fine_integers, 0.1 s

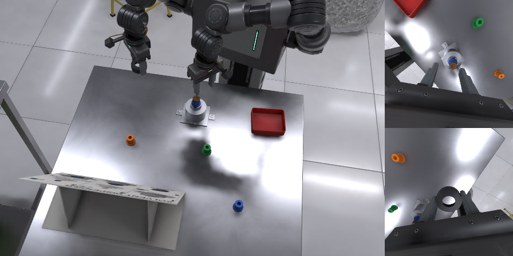R 412 -254 168, 0 0 -100, -58 -81 0, 53. L 404 -13 167, 0 0 -100, 86 -51 0, 50. Camera 1204 272 1218, -51 -20 -84, -41 91 2
41216,-25431,16828,-29871,9624,42,5314,40414,-1250,16676,-27272,-15540,-35,5019

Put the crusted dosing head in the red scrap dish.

41270,-25493,16800,-29902,9716,24,4151,41151,-3255,14900,-27239,-15718,-19,5019
